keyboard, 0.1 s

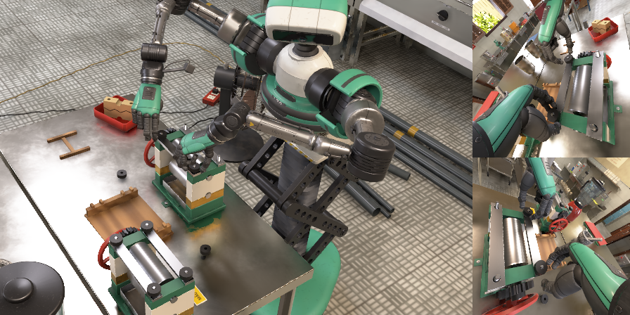R -162 990 1343, 0 100 0, -8 0 -100, 30, tips 16 25 124, 24 70 125, 6 69 125, -10 40 66, -21 39 59. L -38 991 1203, 0 100 1, 98 0 -21, 30, tips 15 -24 124, 24 -69 125, 6 -69 125, -10 -40 66, -21 -39 60. Base. Camera 1183, 5 62 78, 100 -7 0

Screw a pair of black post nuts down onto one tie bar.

R> d16 s1 x2 thumb -1 0 0 middle 0 1 1 L> x1
